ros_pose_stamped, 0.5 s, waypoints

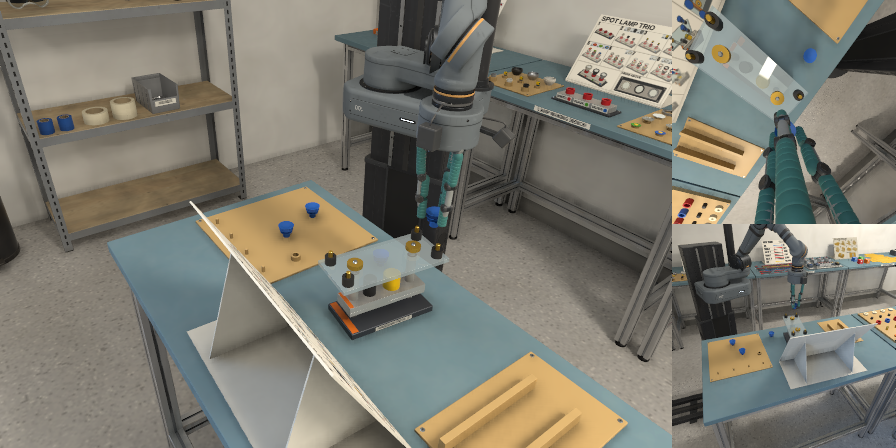R 415 310 204, 0 -1 -100, -56 -83 1, 32. Base. Camera 1168 622 678, -69 -48 -54, -58 81 2
pose: {position: {x: 0.4149, y: 0.3102, z: 0.2035}, orientation: {x: 0.956, y: -0.293, z: 0.000, w: 0.005}}
gripper: {position: 0.0323}
base: {forward: 0.0000, left: 0.0000, turn_left: 0.000}

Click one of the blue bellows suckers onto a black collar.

pose: {position: {x: 0.4186, y: 0.3265, z: 0.1822}, orientation: {x: 0.956, y: -0.293, z: 0.000, w: 0.000}}
gripper: {position: 0.0309}
